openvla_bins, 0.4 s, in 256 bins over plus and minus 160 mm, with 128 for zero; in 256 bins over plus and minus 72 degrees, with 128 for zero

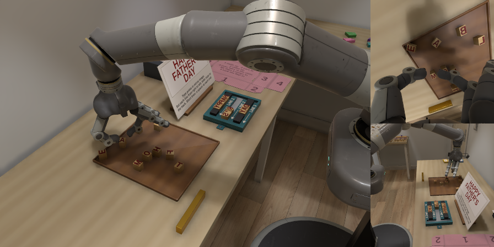R -178 41 919, 5 76 65, 85 -38 38, 23, tips 0 -25 158, 30 124 158, 0 22 160, -30 125 157. Camera 697, 0 -78 -63

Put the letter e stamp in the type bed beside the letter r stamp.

80 135 122 128 145 141 39 128 128 128 128 128 128 128 128 128 128 128 128
